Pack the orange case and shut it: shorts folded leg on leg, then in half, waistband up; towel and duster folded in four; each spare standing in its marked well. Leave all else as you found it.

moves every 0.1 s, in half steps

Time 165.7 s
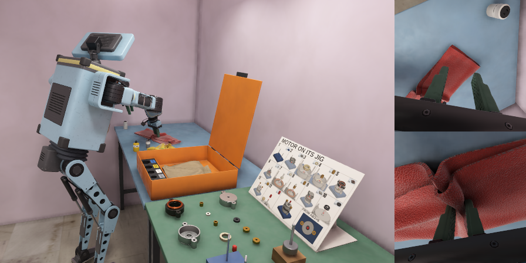C515 R435654752519596520427500569017e441577670 L383613767516595528521469593039e307596762

hold
R501510498498500499493
hold
R500508496499500502495
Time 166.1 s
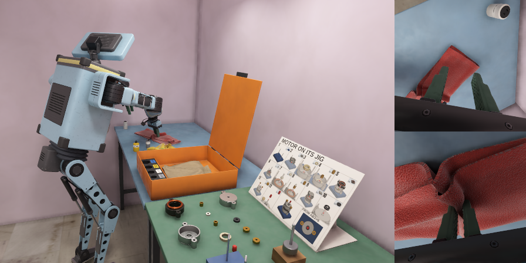C515 R435653752520596520428501569010e440577670 L383613767516595528521469593039e307596762

R500508496499500502495
R501510498500500500495
hold
R501508498
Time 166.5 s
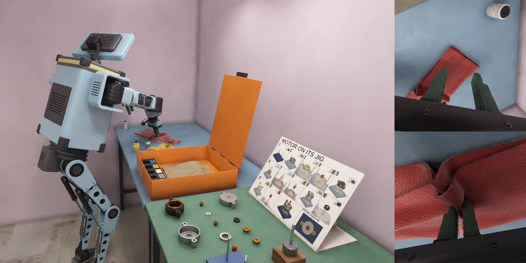C515 R435653752520596520428500569009e441577670 L383613767516595528521469593039e307596762

hold
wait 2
R501496498
R501490498497500501500
R501480498496500502500
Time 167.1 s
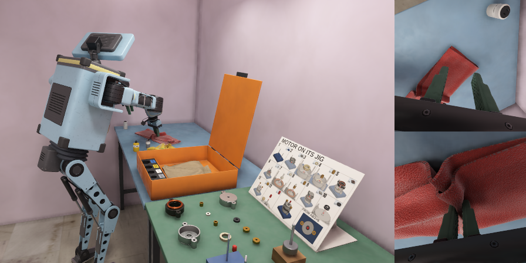C515 R435652752520596519428501569009e441576670 L383613767516595528521469593039e307596762

R498468499
R498456499498500503500
R498452499
R500448500496500502500
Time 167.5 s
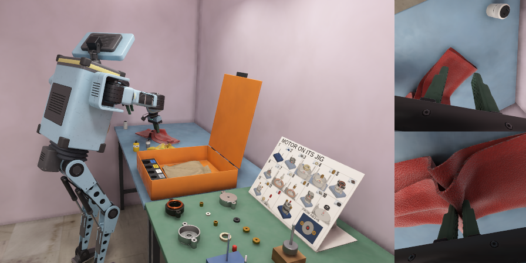C515 R435643752518597518428500569009e444572669 L383613767516595528521469593039e307596762

R500450500496500502500
R500450500496500502500
R498450499498500503500e509468500
R498448499498500503500
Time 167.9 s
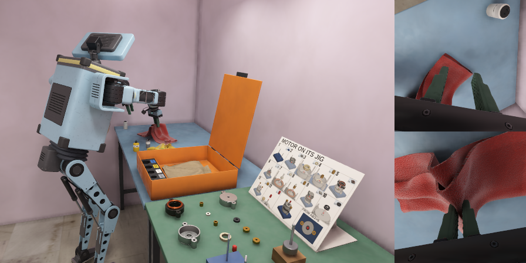C515 R435634752516597516428501569009e446566669 L383613767516595528521469593039e307596762

R500448500496500502500
R499450497495500504500
R498450499495500504500
R500450500495500504500
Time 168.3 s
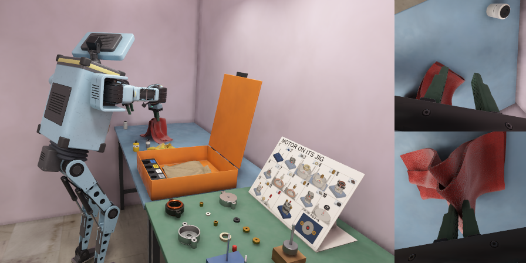C515 R435621751513598513428501569009e447560670 L383613767516595528521469593039e307596761

R499450497495500504500
R499448497
R499448497497500505500
R499450497495500504500e498468503
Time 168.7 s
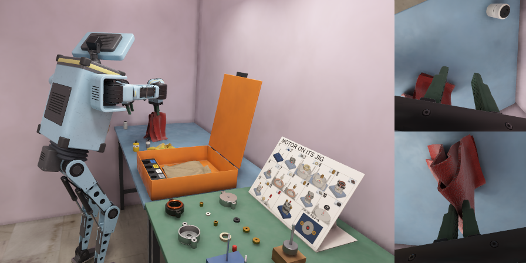C515 R435610751510599511428500569009e447555670 L383613767516595528521469593039e307596761

R500450496495500504500
R499448497495500504500
R501450498495500504500
R499456497496500502500
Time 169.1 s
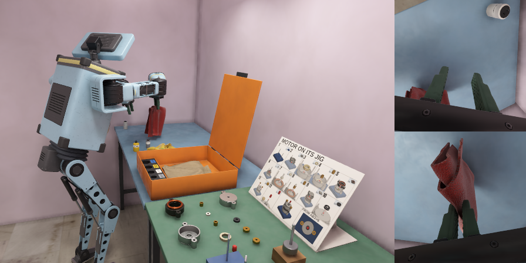C515 R435599750507599507428500569009e446549671 L383613767516595528521469593039e307596762

R499460497496500502500
R499470497
R499480497499500502500
R501490498
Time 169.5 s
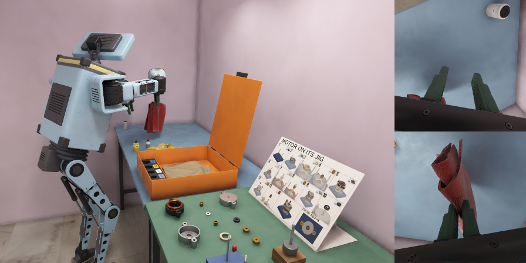C515 R434592750506600506428501569009e446546671 L383613767516595528521469593039e307596762

hold
hold
hold
hold
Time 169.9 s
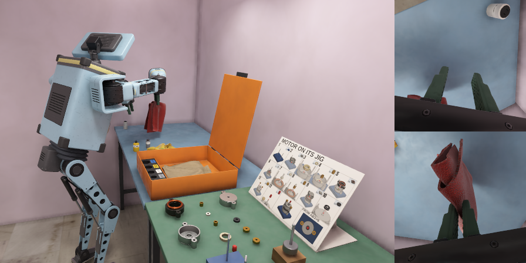C515 R435592750506600506428501569009e446546671 L383613767516595528521469593039e307596762

hold
hold
hold
hold
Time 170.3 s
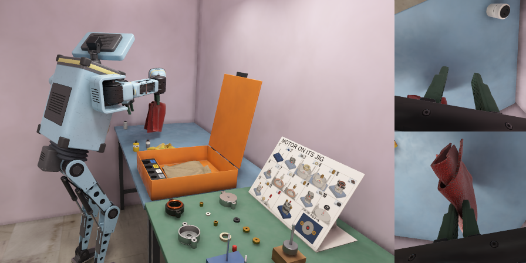C515 R435592750506600506428501569009e446546671 L383613767516595528521469593039e307596762

hold
hold
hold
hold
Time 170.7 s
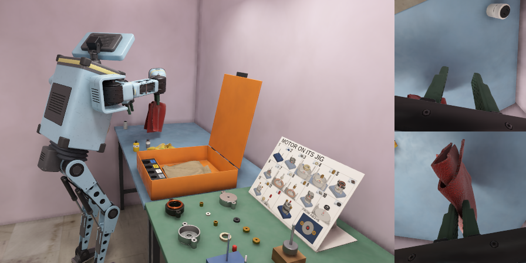C515 R435592750506600506428501569009e446546671 L383613767516595528521469593039e307596762

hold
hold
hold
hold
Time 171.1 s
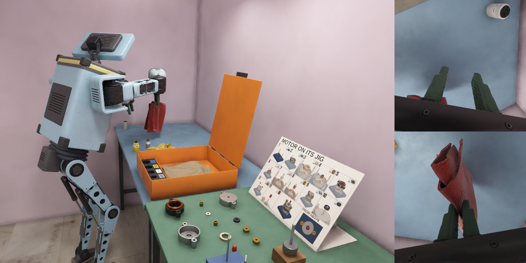C515 R435592750506600506428501569009e446546671 L383613767516595528521469593039e307596762

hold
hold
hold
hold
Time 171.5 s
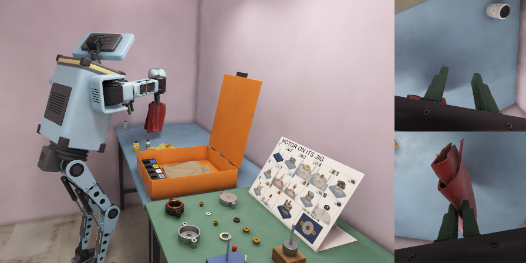C515 R435592750506600506428501569009e446546671 L383613767516595528521469593039e307596762

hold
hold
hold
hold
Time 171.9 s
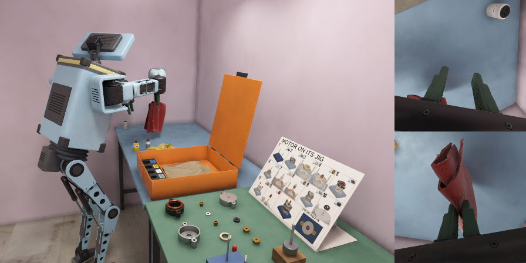C515 R435592750506600506428501569009e446546671 L383613767516595528521469593039e307596762

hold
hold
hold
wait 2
R505498496500496500500
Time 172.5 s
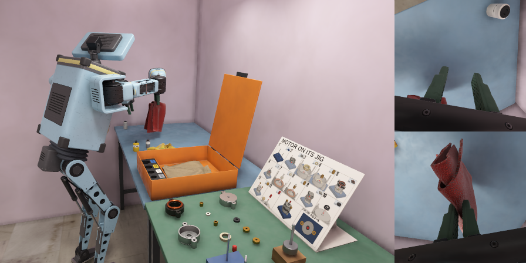C515 R435592750506600506428501569009e446546671 L383613767516595528521469593039e307596762

R508496491500492500500
R513492485498486499500
R518490480498480499500
R522488473498476499500
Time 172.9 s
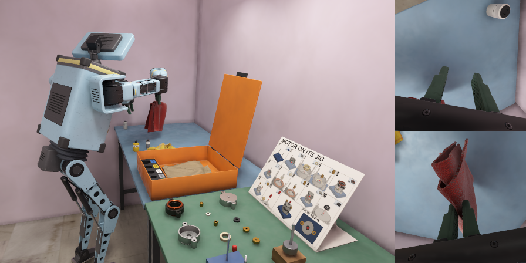C515 R437591747506600506421501562009e449545668 L383613767516595528521469593039e307596762

R524488470498474496500e531488474
R525486468498474496500e529486473
R524488470498472496500e528490472
R526486471498472496500
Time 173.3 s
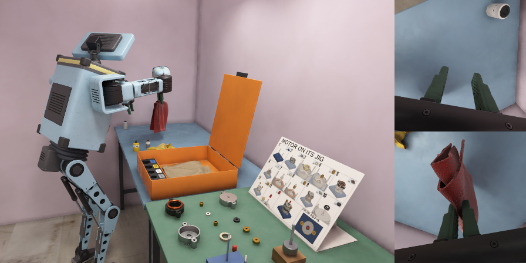C515 R443588740508600506411504545009e456543662 L383613767516595528521469593039e307596762

R527490469497472498500
R527486469498472499500
R525486468499472497500
R524486470498472496500
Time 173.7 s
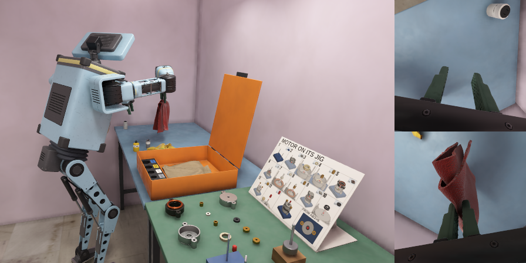C515 R448585734509599507404507526009e462542656 L383613767516595528521469593039e307596761

R524486470498474496500
R526488471498474496500
R527488469498472496500
R525488468498472496500
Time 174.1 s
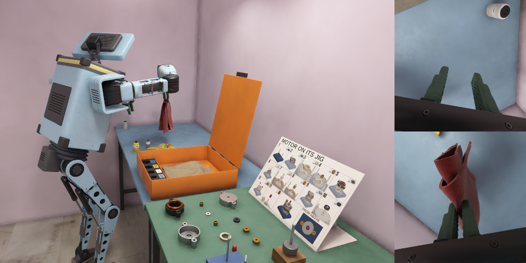C515 R454583727510599507401510506009e467541649 L383613767516595528521469593039e307596761

R524486470498472496500
R526486471497472498500
R526486471497472498500e517490466
R527488469499472497500e518490464
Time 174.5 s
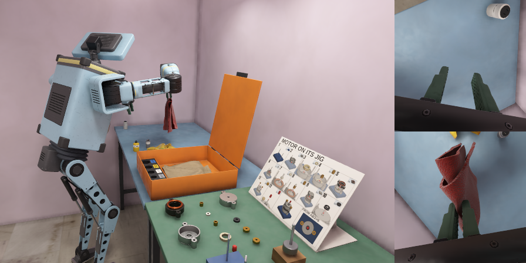C515 R460580721511599508402512485009e471540642 L383613767516595528521469593039e307596761

R525488468499474497500
R524486470498474496500
R524486470498472496500
R524488470498472496500
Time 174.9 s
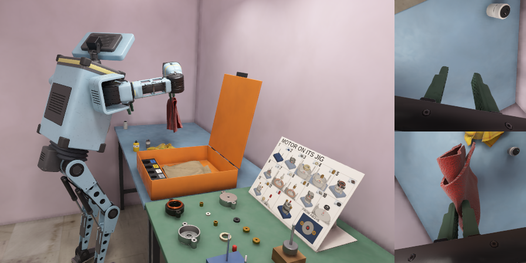C515 R465577714512599509407515466009e474539635 L383613767516595528521469593039e307596762

R526488471498472496500
R526486471498472496500
R527486469499472497500
R524486470499472497500
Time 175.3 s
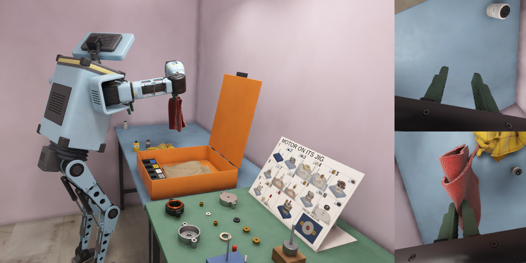C515 R471574708513599511417516447009e477539628 L383613767516595528521469593039e307596761

R524488470497474498500
R522488473497476498500
R520490477499478497500
R514492483499484497500
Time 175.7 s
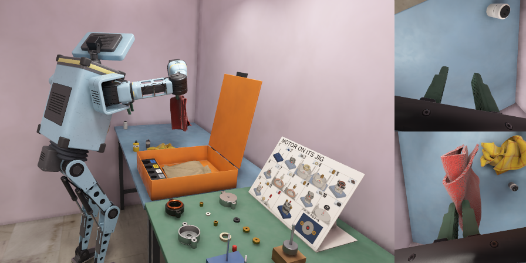C515 R475572702512599512428517433009e478539622 L383613767516595528521469593039e307596761

R510494487498490499500
R504498493498494499500
R501500498
hold
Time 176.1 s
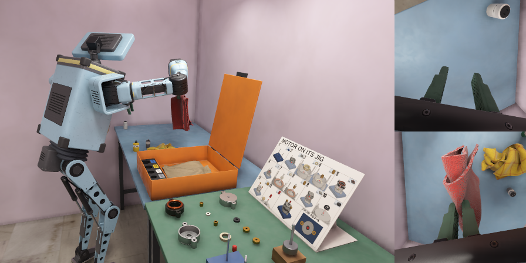C515 R477571700513598512431517430008e479539620 L383613767516595528521469593039e307596762

hold
hold
B500499499
B499495496
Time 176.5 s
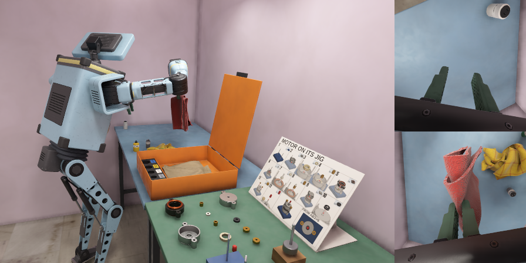C515 R477571700513598512431517430008e479539620 L383613767516595528521469593039e307596761

B497491492
B496486487
B495482484
B494478480
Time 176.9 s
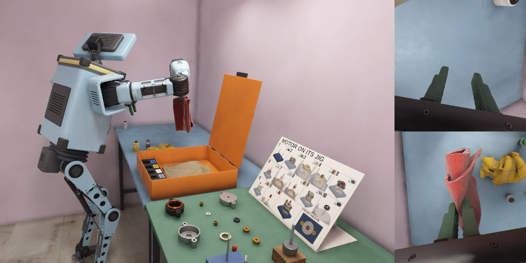C515 R482571690513598511429517432008e481539610 L391613760517595527524469592039e314596758

B492475477
B491472475
B490469472
B490467470
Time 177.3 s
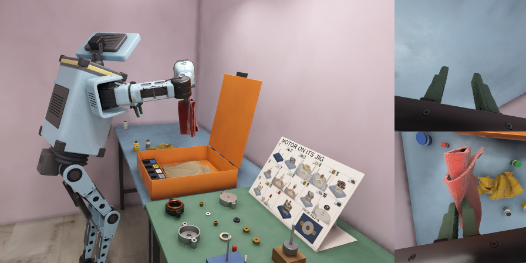C515 R491571669514598510424517437008e484539589 L405613746519595526531469590039e329596749

B490465468
B489464467
B488463466
B488462465
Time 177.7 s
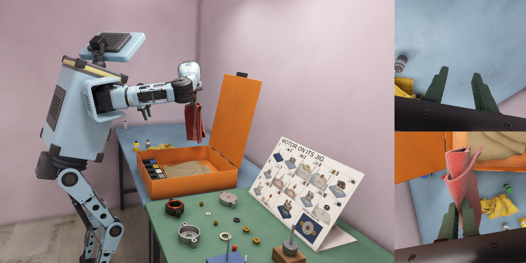C515 R501571640515599509418517445008e486539561 L423613725522595524540469586039e347596735

B488462465
B489463466
B489465468
B489466469
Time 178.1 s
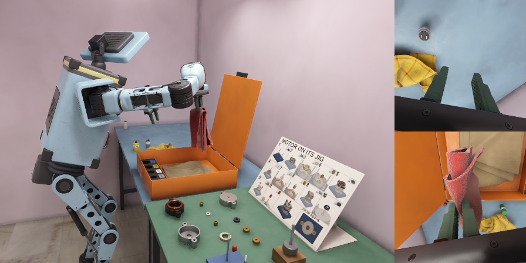C515 R508571609516598508413517454008e485539532 L439613701524595522548469582039e365596720

B490468471
B491470473
R502500501500502500500 B492473475
B493477478
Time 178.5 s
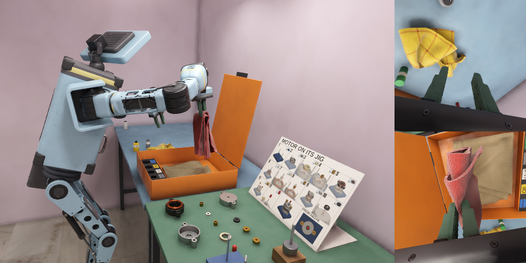C515 R511571583516598506409517461009e482539509 L451613681526595520555469578039e378596706

B494481482
B495484486
B497488489
B498492493
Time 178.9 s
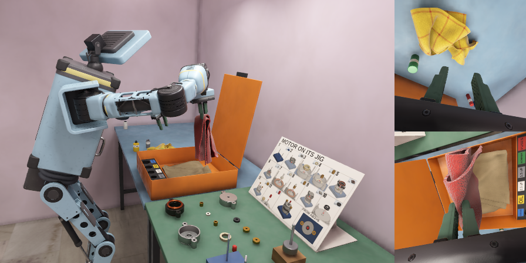C515 R512571569517598506408517466009e479539496 L456613669527595519558469575039e385596697

hold
hold
hold
hold
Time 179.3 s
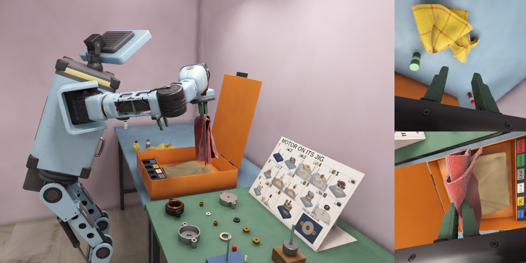C515 R512571568517598505408517466009e479539495 L456613668527595518559469575039e385596697

hold
hold
hold
hold
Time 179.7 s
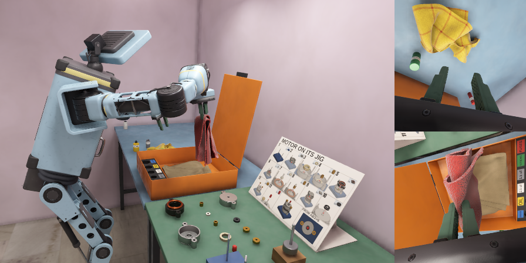C515 R512571568517598505408517466009e479539495 L456613668527595518559469575039e385596697

hold
hold
hold
hold
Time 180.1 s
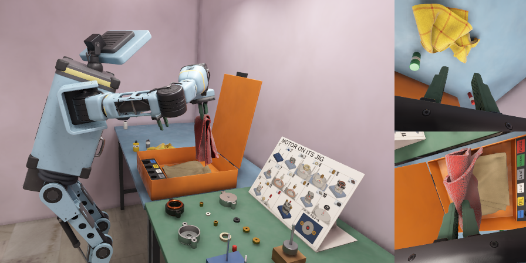C515 R512571568517598505408517466008e479539495 L456613668527595518559469575039e385596697

hold
hold
hold
hold
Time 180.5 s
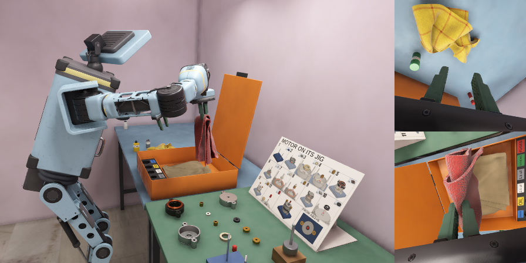C515 R512571568517598505408517466008e479539495 L456613668527595518559469575039e385596697

hold
hold
hold
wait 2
R505502503
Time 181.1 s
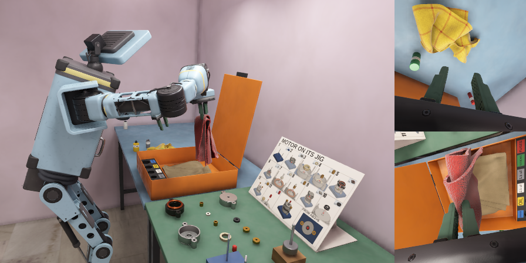C515 R512571568517598505408517466008e479539495 L456613668527595518559469575039e385596697

R511508509501500498500
R518514513502500497500
R523516516501500494500
R529520519501500494500
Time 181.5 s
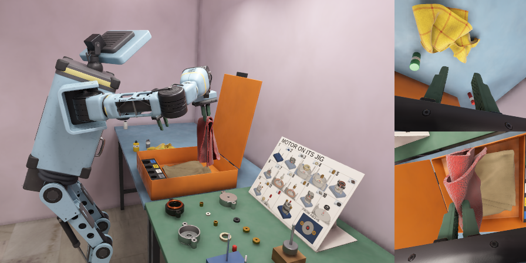C515 R516574571519598506408520466008e480540497 L456613668527595518559469575039e385596697

R530524520504500493500
R532526521504500493500
R533526519504500493500
R531528518502500492500
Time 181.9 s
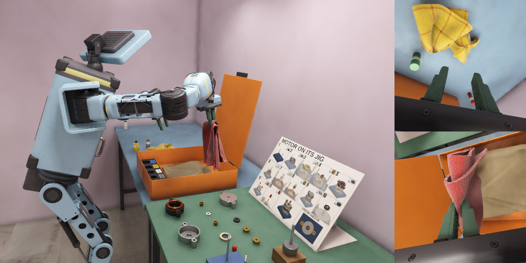C515 R523580575523597509409525466008e481543500 L456613668527595518559469575039e385596697

R530530517502500492500
R529528514504500493500
R529528514504500493500
R530530512502500492500
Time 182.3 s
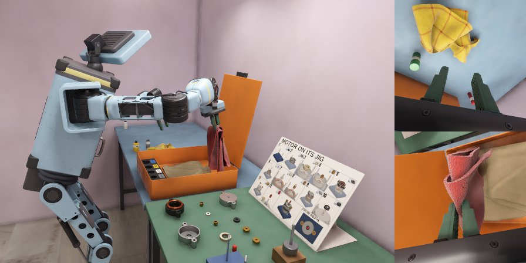C515 R530586578528596510411530466008e482546503 L456613668527595518559469575039e385596697

R532532513503500490500
R532534513503500490500
R533534512503500490500e500512507
R529534510503500490500
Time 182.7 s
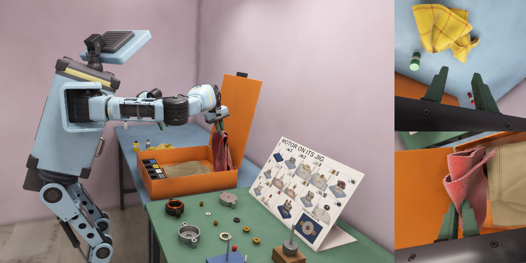C515 R537594581534593512413536467008e482550506 L456613668527595518559469575039e385596697

R523536508505500491500
R511538504505500491500
R500536500502500492500
R487536495
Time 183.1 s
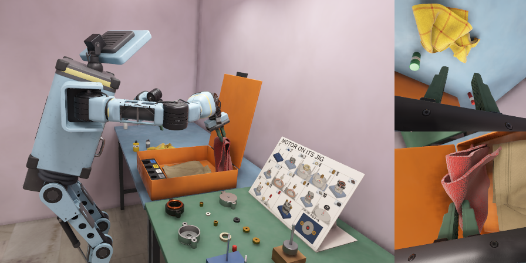C515 R538602582539591514415541468008e482554505 L456613668527595518559469575039e385596697

R477534492502500497500
R472530489
R468524487
R462520485
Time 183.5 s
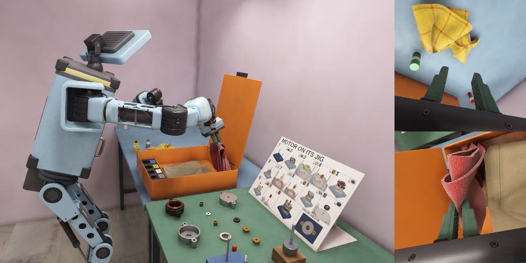C515 R532608579539591515415542468008e481558500 L456613668527595518559469575039e385596697

R460518486
R462516485e494500474
R462520485
R464522486
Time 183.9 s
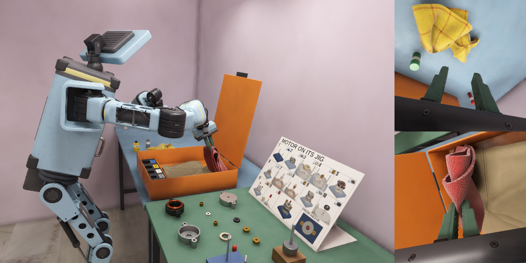C515 R523612576539591515415542468008e480559494 L456613668527595518559469575039e385596697

R464524486
R466526487
R467528488
R469530489499500502500
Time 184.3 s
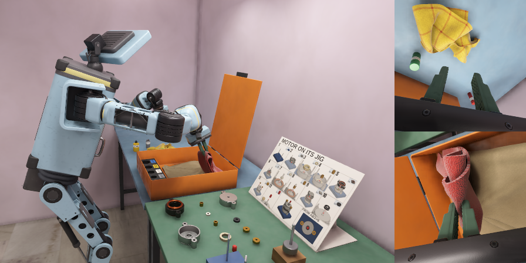C515 R516618573539591515415542468008e478562490 L456613668527595518559469575039e385596697

R469530489
R470528488
R470530488
R467530488
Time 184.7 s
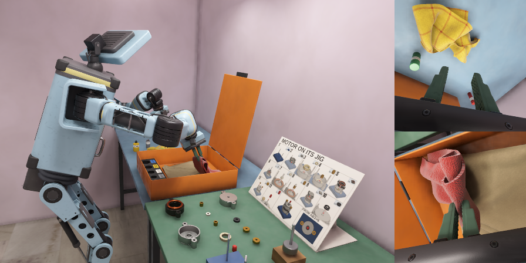C515 R509624571538591515415541468008e477565487 L456613668527595518559469575039e385596697

R467530488
R467528488499500502500
R467528488
R467528488
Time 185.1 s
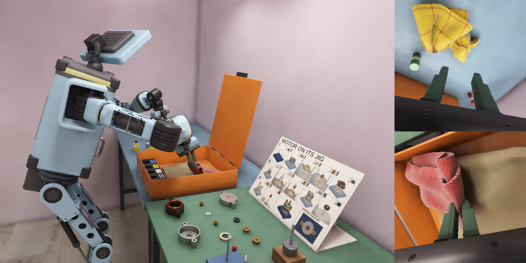C515 R502631568538592514414540468008e475568484 L456613668527595518559469575039e385596697

R467528488499500502500e494508490
R468528487e494506490
R466528487499500502500
R466528487
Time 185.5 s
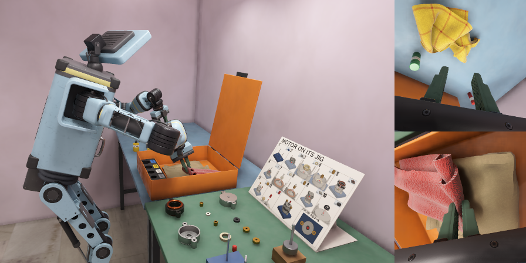C515 R495637565536592514414539468008e474570482 L456613668527595518559469575039e385596697

R467526488499500502500
R470524488
R474520490499500502500
R479516493
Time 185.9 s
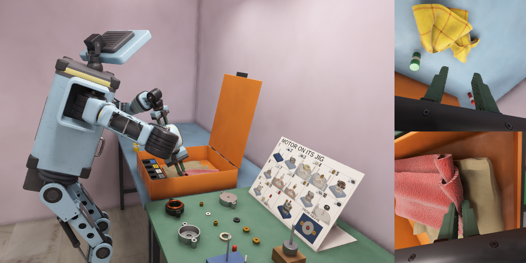C515 R489642563535593513413538467008e472573480 L456613668527595518559469575039e385596697

R487512495
hold
R498502499
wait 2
R498502499500500500510
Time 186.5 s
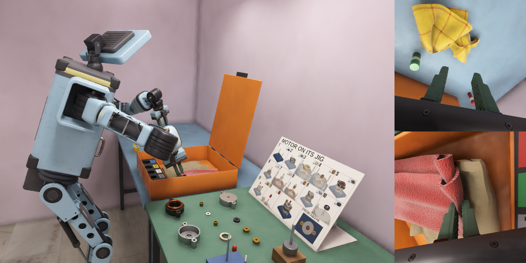C515 R488643562535593513413538467008e472574480 L456613668527595518559469575039e385596697

R497506498500500500512
R497508498
R497506501500500500510
R497506501
